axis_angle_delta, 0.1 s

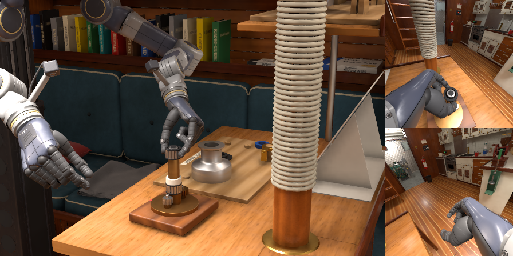R 519 -468 1083, 61 36 -71, 50 -87 -1, 20, tips 15 23 124, 15 71 125, 6 43 74, -10 41 66, -21 39 59. L 516 -135 1027, -7 -62 -78, -99 13 -1, 20, tips 15 -22 124, 15 -70 125, 7 -45 62, -10 -43 56, -22 -42 50. Base. Camera 1083 -1165 1440, -43 85 -29, 89 45 -1

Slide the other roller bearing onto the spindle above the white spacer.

right position: 0.0 0.0 0.0; gripper: 1.9; thumb: 0.0 0.0 0.0; index: 0.0 0.0 0.0; middle: 0.0 0.0 0.1; ring: 0.0 0.0 0.0; little: 0.0 0.0 0.0
left position: 0.1 0.0 -2.2; gripper: 0.5; thumb: 0.1 -1.7 -0.4; index: 0.2 1.7 -0.4; middle: 0.0 0.0 0.1; ring: 0.0 0.0 0.0; little: 0.0 0.0 0.0
base: 0.0 0.0 0.0
